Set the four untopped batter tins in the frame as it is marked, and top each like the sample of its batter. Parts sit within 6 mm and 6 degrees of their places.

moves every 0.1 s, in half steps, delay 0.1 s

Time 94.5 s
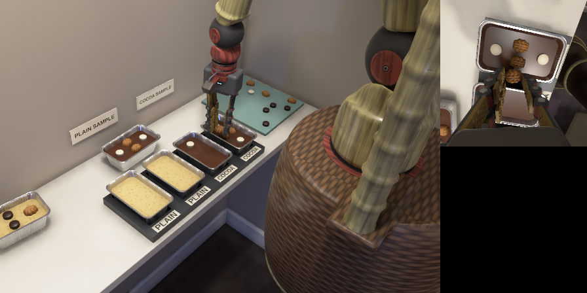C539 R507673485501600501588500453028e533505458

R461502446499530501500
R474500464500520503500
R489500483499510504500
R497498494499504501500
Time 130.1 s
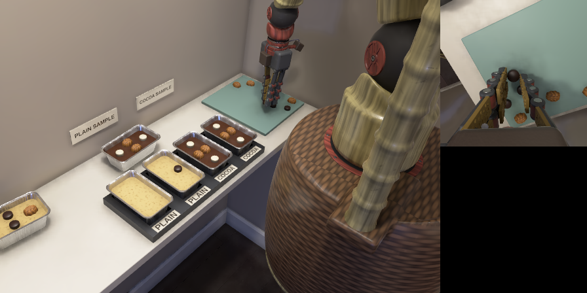C539 R547678535500600500448500586021e559516485

R418484396500490500500
R418486396499488501500
R419488394499488501500
R421488396499488501500
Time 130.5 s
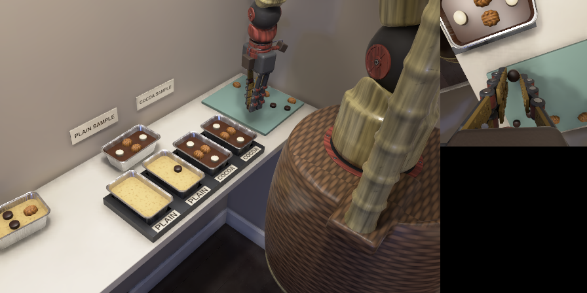C539 R531673516500600501442500581021e549508474

R421492393499488501500
R418494393499488501500
R418496393499488501500
R418498396499488501500
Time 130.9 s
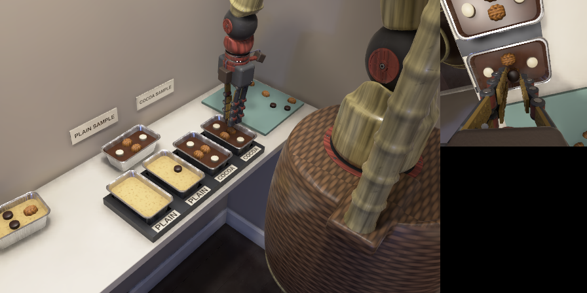C539 R514671494501600501435500576021e537505462

R419502394499488501500
R419502394497488503500
R419504394497488503500
R422504400497490503500
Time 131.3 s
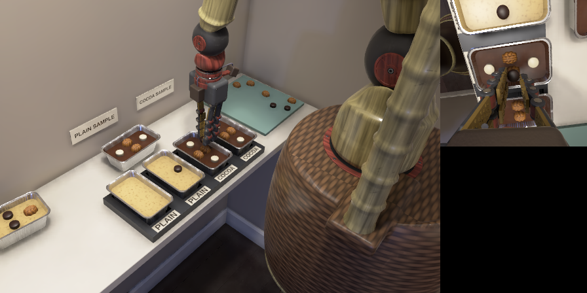C539 R497672473501600501429500570021e525504449

R430506409499490501500
R442504423499492501500
R455504443497492503500
R469500463
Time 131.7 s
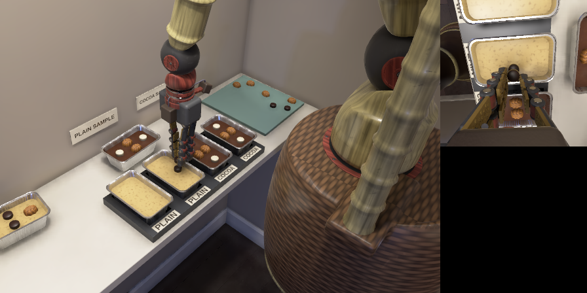C539 R482673453501600501424500565021e515505436

R485500481
hold
hold
hold
